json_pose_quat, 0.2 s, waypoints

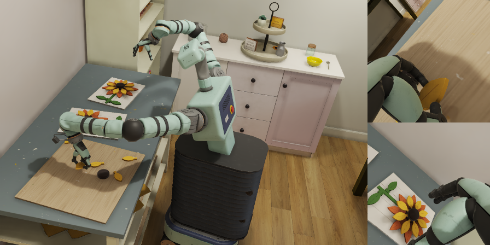R 516 -111 299, 0 0 -100, 100 0 0, 81, tips 13 -10 103, 18 89 104, 3 90 105. L 494 554 48, 13 12 -98, 99 -10 12, 17, tips 14 -19 90, 14 -59 92, 5 -37 55. Base. Camera -250 1630 1173, 23 -80 -56, -94 -34 10
{"right": {"position": [0.516, -0.111, 0.299], "rotation": [0.001, -0.707, -0.707, 0.001], "gripper": 0.081, "thumb": [0.013, -0.010, 0.103], "index": [0.018, 0.089, 0.104], "middle": [0.003, 0.090, 0.105]}, "left": {"position": [0.494, 0.554, 0.048], "rotation": [0.002, 0.735, 0.672, 0.089], "gripper": 0.017, "thumb": [0.014, -0.019, 0.090], "index": [0.014, -0.059, 0.092], "middle": [0.005, -0.037, 0.055]}, "base": [0.000, 0.000, 0.000]}

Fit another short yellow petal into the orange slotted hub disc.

{"left": {"position": [0.513, 0.509, 0.050], "rotation": [0.020, 0.680, 0.727, 0.092], "gripper": 0.002, "thumb": [0.014, -0.022, 0.089], "index": [0.015, -0.054, 0.090], "middle": [0.005, -0.037, 0.054]}}
